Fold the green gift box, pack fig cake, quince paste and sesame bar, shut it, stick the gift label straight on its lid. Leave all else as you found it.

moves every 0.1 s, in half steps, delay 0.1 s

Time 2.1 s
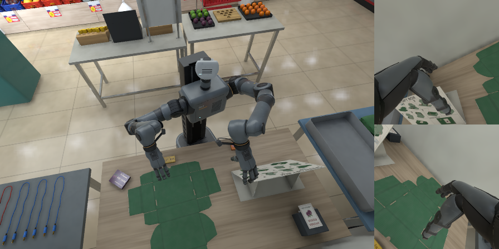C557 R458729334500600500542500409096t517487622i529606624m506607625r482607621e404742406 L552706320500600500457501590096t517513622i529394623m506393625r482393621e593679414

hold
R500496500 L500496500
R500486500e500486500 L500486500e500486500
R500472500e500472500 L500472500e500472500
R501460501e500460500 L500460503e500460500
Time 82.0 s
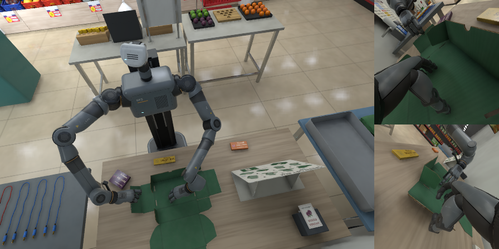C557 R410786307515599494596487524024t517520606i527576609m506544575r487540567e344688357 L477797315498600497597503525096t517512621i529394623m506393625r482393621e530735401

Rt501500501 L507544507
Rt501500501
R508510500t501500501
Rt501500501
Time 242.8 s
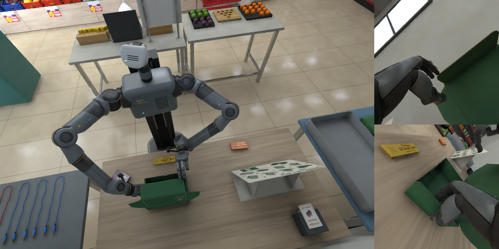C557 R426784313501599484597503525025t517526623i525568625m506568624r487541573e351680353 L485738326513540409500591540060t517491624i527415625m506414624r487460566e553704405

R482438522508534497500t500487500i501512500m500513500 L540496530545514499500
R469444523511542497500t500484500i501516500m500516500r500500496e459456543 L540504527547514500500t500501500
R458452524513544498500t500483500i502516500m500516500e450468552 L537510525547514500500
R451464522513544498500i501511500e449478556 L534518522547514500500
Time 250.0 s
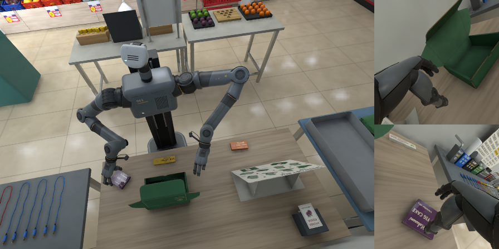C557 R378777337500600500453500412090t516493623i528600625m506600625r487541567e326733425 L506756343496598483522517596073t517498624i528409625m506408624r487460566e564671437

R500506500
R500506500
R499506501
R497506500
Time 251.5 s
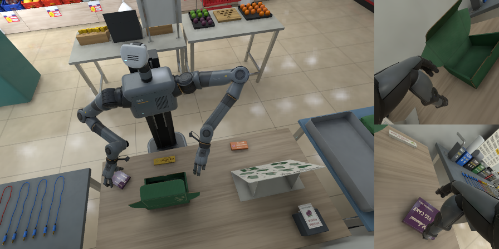C557 R378780337500600500453500412096t516487622i529604624m506607625r487541567e327734425 L506756343496598483522517596073t517498624i528409625m506408624r487460566e564671437

R493564510
R494562506500502500500e509508508
R497542503e504504501
R500520500
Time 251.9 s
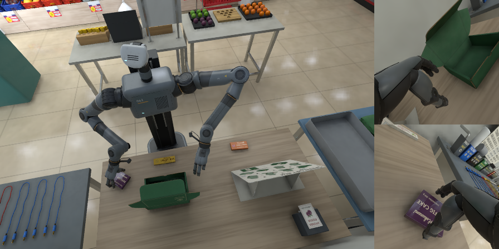C557 R376793339500600501452500412096t516487622i529604624m506607625r487541567e328735428 L506756343496598483522517596073t517498624i528409625m506408624r487460566e564671437

R500506500
hold
hold
hold
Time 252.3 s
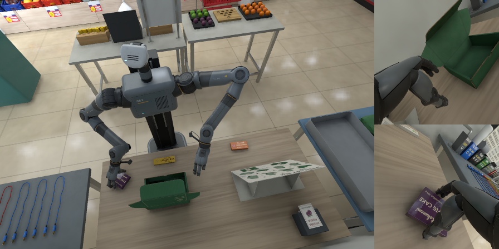C557 R376795339500600501452500412096t516487622i529604624m506607625r487541567e329736428 L506756343496598483522517596073t517498624i528409625m506408624r487460566e564671437

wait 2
R500504500
R500510500
R500512500
R500512500
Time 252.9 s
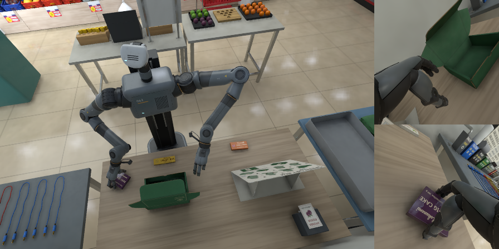C557 R376797339500600501452500412096t516487622i529604624m506607625r487541567e329736428 L506756343496598483522517596073t517498624i528409625m506408624r487460566e564671437

R500512500
R500500500
R500498500
hold
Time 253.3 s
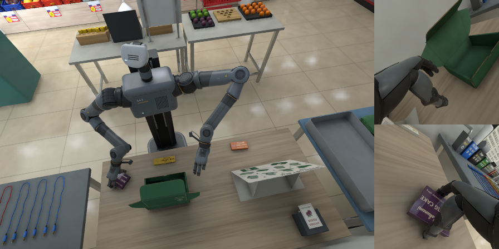C557 R377797339499600500452500412096t516487622i529605624m506607624r487541567e329736428 L506756343496598483522518596073t517498624i528409625m506408624r487460566e564671437

hold
hold
hold
hold
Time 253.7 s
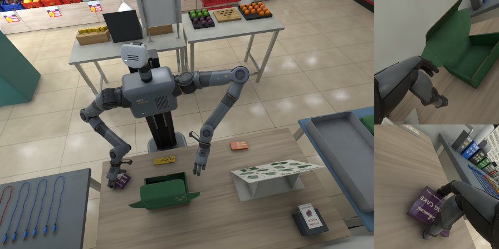C557 R376797339500600500452500412096t516487622i529605624m506607624r487541567e329736428 L506756343496598483522517596073t517498624i528409625m506408624r487460566e564671437

Rt500507502i500498501m500498500
R499498501t500512502i500495501m500495500
Rm500495500
Rt500502500m500495500
Rt500499500i500501500m500495500
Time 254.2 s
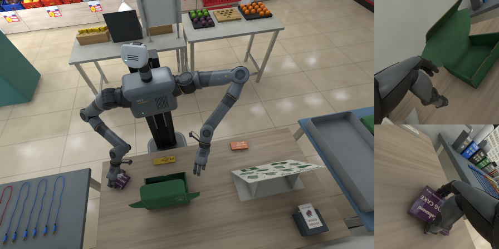C557 R376797339499600500452500412089t516495623i529601625m506602624r487541567e329736429 L506756343496598483522517596073t517498624i528409625m506408624r487460566e564671437

Rm500495500
Rt500502500i500499500m500499500
Rt501510501i500495501m500497500r500500499
Rt501517502i499492502m500493501r500500497
Rt501521502i499490502m500490500
Rr500500497
R500498500t501521501i499490501m500489500r500500497
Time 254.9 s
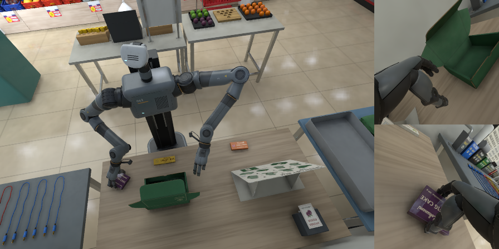C557 R376797339500600500452500412086t517497623i528600625m506599625r487541564e329736429 L506756343496598483522517596073t517498624i528409625m506408624r487460566e564671437

R500488500r500500497
R500474500r500500497
R500456500
R500444500t500520501r500501497
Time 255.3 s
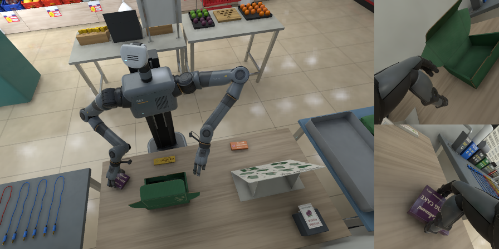C557 R376794339500600501452500412085t517497623i528599625m506599624r487541561e329736429 L506756343496598483522517596073t517498624i528409625m506408624r487460566e564671437

R501460501
hold
Ri500491502r500501499
hold
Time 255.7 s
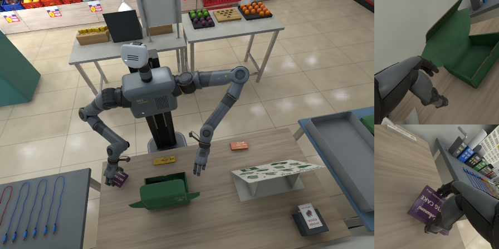C557 R376787339500600501452500412085t516497623i528599625m506599624r487542558e328734429 L506756343496598483522517596073t517498624i528409625m506408624r487460566e564671437

hold
hold
R504452498500496500500e488486492
R510410496500490500500e483478483
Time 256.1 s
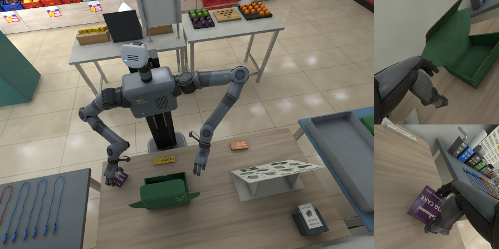C557 R376787339500600501452500412085t516497623i528599625m506599624r486542557e328734429 L506756343496598483522517596073t517498624i528409625m506408624r487460566e564671437

R524412490500486500500e492494473
R535434484500486500500e536552482
R545446476500484500500e583598488
R564462467500482500500e580584457
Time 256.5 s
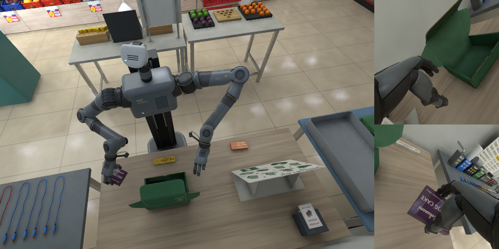C557 R381770337500600500460500408085t516498623i528599625m506599624r486542557e329736425 L506756343496598483522517596073t517498624i528409625m506408624r487460566e564671437

R587476458499478501500e553546418
R598490455500478500500e540524406
R599496457500478500500
R602498465500476500500t502520501i500491502
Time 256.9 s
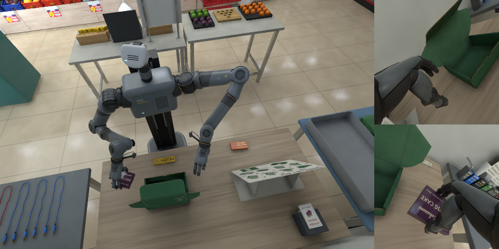C557 R398765329499600500475500403085t516498623i528599625m506599624r486542557e342749410 L506756343496598483522517596073t517498624i528409625m506408624r487460566e564671437

R607498472499476499500
R606498482500478497500
R607498489500478497500
R609500496500476497500
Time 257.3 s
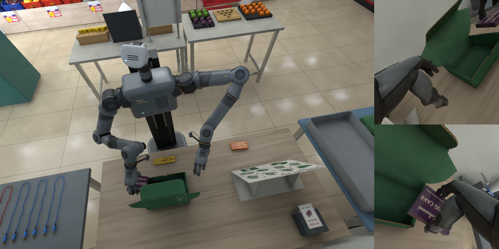C557 R421765322499600500492500400085t516497623i528600625m506599624r486542557e354752394 L506756343496598483522517596073t517498624i528409625m506408624r487460566e564671437

R607502497499476499500e555500451
R605514498499476499500e553498456
R598530496500480497500e549500469
R576558495500488497500
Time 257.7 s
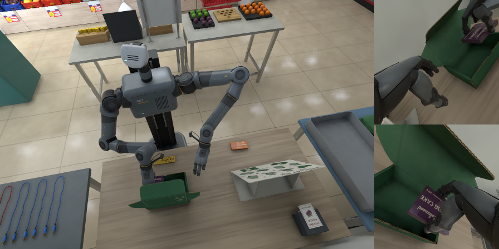C557 R444766321499600500510500400085t516497623i528600625m506599624r486542557e367752383 L506756343496598483522517596073t517498624i528409625m506408624r487460566e564671437

R552584492
R525600491
R508602491
R500578494
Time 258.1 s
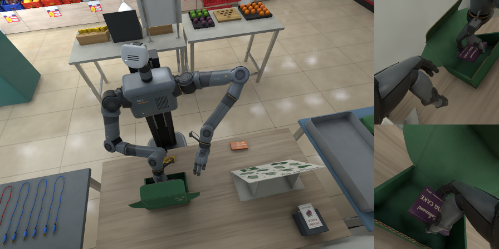C557 R457782320499600500515500401085t516497623i528600625m506599624r486542557e373754382 L506756343496598483522517596073t517498624i528409625m506408624r487460566e564671437

R497548500
R496528502
R499518501e494498500
R497512500500500500500
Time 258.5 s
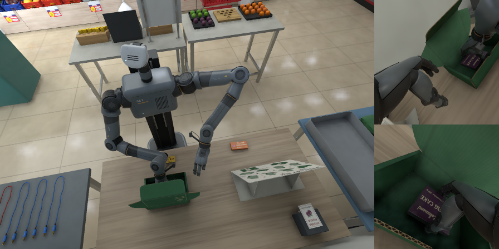C557 R457795319500600500515500401085t516497623i528600625m506599624r486542557e373755385 L506756343496598483522517596073t517498624i528409625m506408624r487460566e564671437

R499506499
hold
hold
Rt500510501i500495501m500494500
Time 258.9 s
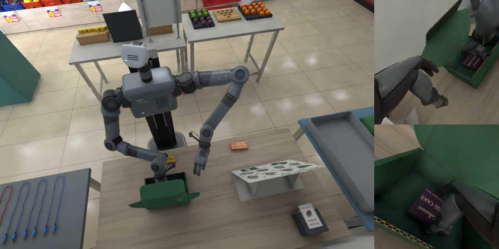C557 R457796319500600500516500401086t516496623i528599625m506599624r486542557e373754385 L506756343496598483522517596073t517498624i528409625m506408624r487460566e564671437

R499500499t501500500i500499500m500499500
Rt500499500i500501500m500501500
Rt500499500m500502500
R499500501t500499500m500503500
Rt500499501i500502500m500503500
Rt500493499i500505499m500506500r500499503
Ri501505498r500499505
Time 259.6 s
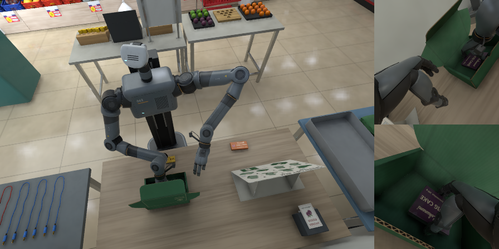C557 R457796319500600500516500401094t516492623i529603624m506603624r486542557e372755385 L506756343496598483522517596073t517498624i528409625m506408624r487460566e564671437

Ri500504499m500503500r500499505
Rr500499505
R500498500r500499505 L506500506t500503500i500497500m500497500
R500488500i500499500 L542508529503496500500t500507500i501493500m500493500
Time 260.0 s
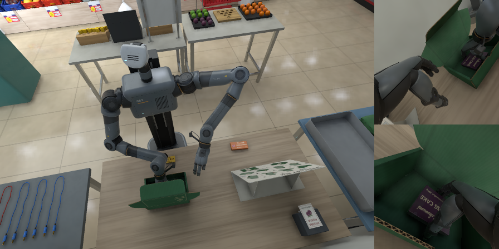C557 R457796319500600500515500401096t516487622i529608623m506607625r487541564e372755385 L506756343496598483522517596073t517498624i528409625m506408624r487460566e564671437

R500474500i500498501 L581516558506490500500m500494500
R499450504 L598520571506488500500
R497430509 L601520571506488500500
R496426507 L599520570507488501500
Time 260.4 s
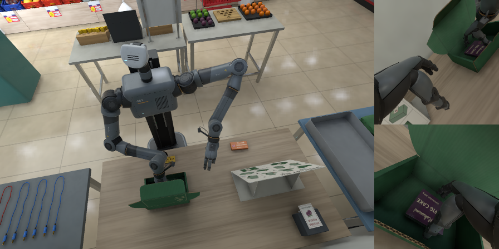C557 R457788320500600500515499401096t516487622i529606623m506607625r487540566e372754384 L524759355498599486516514598086t517505624i528402625m506402624r487460566e563670453

R494426503 L598520568508488500500
R496426504e504488479 L599520567507490498500
R489428506 L601520568507488498500
R456450505501494501500 L601520568507488498500
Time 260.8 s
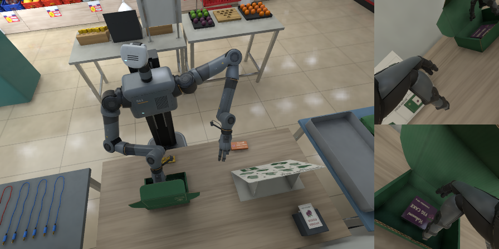C557 R456772321501600499515499401096t516487622i529606624m506607625r487540567e373753381 L546763371499600491507509599086t517505624i528402625m506402624r487460566e558668471

R422476506501486501500 L599522570507488498500
R404490505500472500500 L598524568507488498500
R402490504500460500500 L595528566507488498500
R404488505500452500500 L595538566507488498500
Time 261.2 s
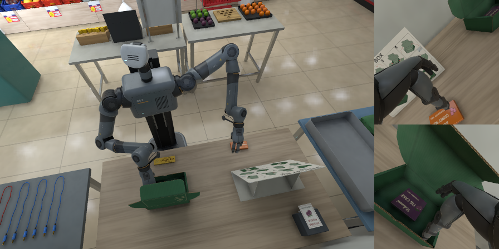C557 R439766322500600500531500405096t516487622i529606624m506607625r487540567e360750385 L567769386500600496498504600086t517505624i528402625m506402624r487460566e553663477

R407488505500450500500 L588542562506490500500
R405488506501452501500 L556528537504494498500
R405488506501452501500 L519510512
R404490505500452500500
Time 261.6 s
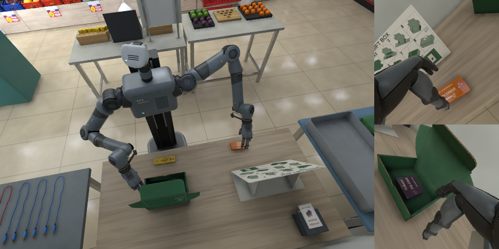C557 R419764323500600500563500422096t516487622i529606624m506607625r487540567e337740395 L582776396500600499493501600086t517505624i528402625m506402624r487460566e554663475

R408490504501454499500
R445492503501472499500
R483498500
R501502499501500501500
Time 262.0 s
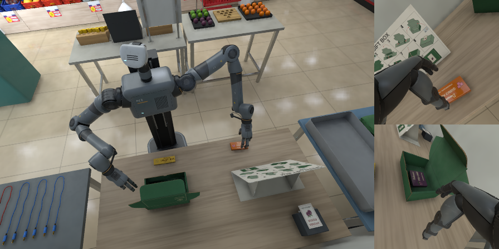C557 R403762324501600499581499441096t516487622i529606624m506607625r487540567e325728404 L582775396501600500492500600086t517505624i528402625m506402624r487460566e554663475

R501500499
hold
hold
Le501490490
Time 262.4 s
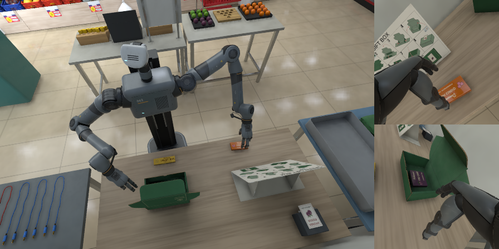C557 R403762324500600500581500441096t516487622i529606624m506607625r487540567e325728403 L582775396501600500492500600086t517505624i528402625m506402624r487460566e554663475

hold
Le501490487
hold
Le500490489
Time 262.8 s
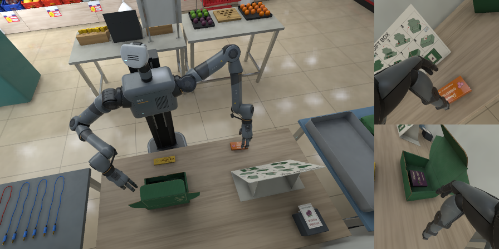C557 R404762324500600500581500441096t516487622i529606624m506607625r487540567e325728403 L582776396500600500492500600086t517505624i528402625m506402624r487460566e554661473

hold
Le500488486
L501498499
Le501488484
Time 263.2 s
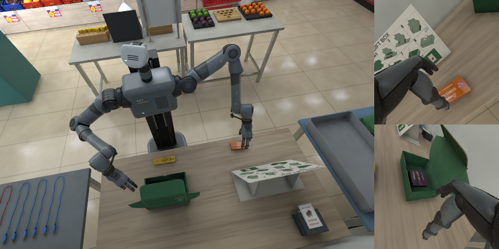C557 R403762324500600500581500441096t516487622i529606624m506607625r487540567e325728403 L582775396500600500492500600086t517505624i528402625m506402624r487460566e554659471

hold
Le500488483
Le498488479
Le498488479
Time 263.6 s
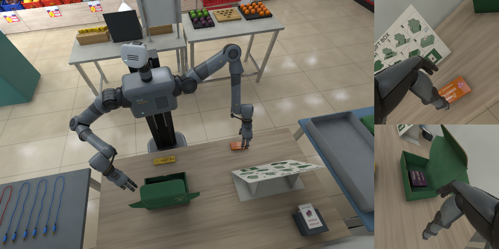C557 R403762324500600500581500441096t516487622i529606624m506607625r487540567e325728403 L582775396500600500492500600086t517505624i528402625m506402624r487460566e554657468

Le500488480
Le498488479
Le498488476
Le498488473
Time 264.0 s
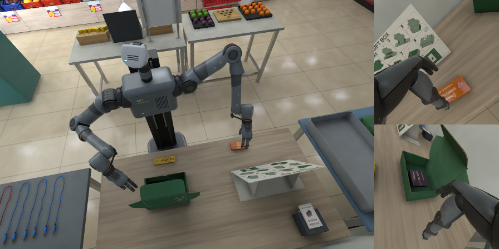C557 R403762324500600500581500441096t516487622i529606624m506607625r487540567e325728403 L582775396500600499492500600086t517505624i528402625m506402624r487460566e554654463

L500506500e501494476
L500526500e511516488
L501546501e521538504
L501554501
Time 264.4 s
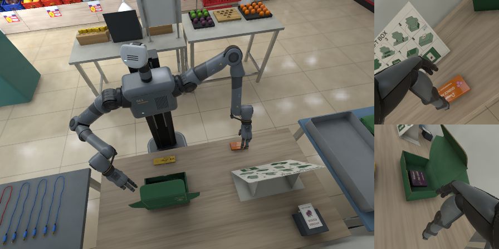C557 R403762324500600500581500441096t516487622i529606624m506607625r487540567e325728403 L582779396500600499492501600086t517505624i528402625m506402624r487460566e555654459

L502556504
L501556501501500499500
L499550501
L499532501
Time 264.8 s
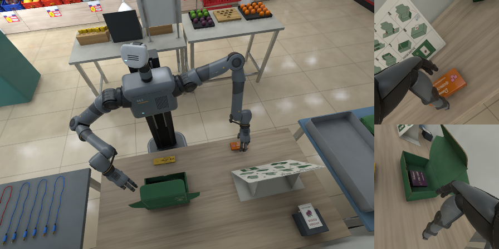C557 R404762324500600500581500441096t516487622i529606624m506607625r487540567e325728403 L582792397500600500492500600086t517505624i528402625m506402624r487460566e560666462

L501516501
hold
hold
L500498500500498500500
